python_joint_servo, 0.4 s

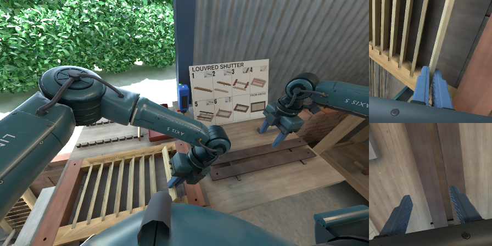R joints 99 77 -104 110 -90 84 -62, 399 -384 106, 0 0 -100, -100 -8 0, 60. L joints 97 -12 -115 92 -72 97 -75, 296 -4 60, -9 57 -82, 7 -82 -57, 6. Torso joints 410. Base. Head -9 43. Camera 111 -12 494, 72 -11 -68, -15 -99 0
right.servo_j([1.720, 1.350, -1.810, 1.917, -1.567, 1.474, -1.087])
right.gripper.move(0.060)
left.servo_j([1.687, -0.213, -2.006, 1.608, -1.260, 1.691, -1.312])
left.gripper.move(0.006)
torso.move(0.410)
base.move(0.000, 0.000, 0.000)
head.move(-0.152, 0.751)

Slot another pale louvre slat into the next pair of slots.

right.servo_j([1.720, 1.349, -1.810, 1.916, -1.566, 1.474, -1.087])
left.servo_j([1.663, -0.195, -2.059, 1.650, -1.323, 1.648, -1.298])
left.gripper.move(0.000)
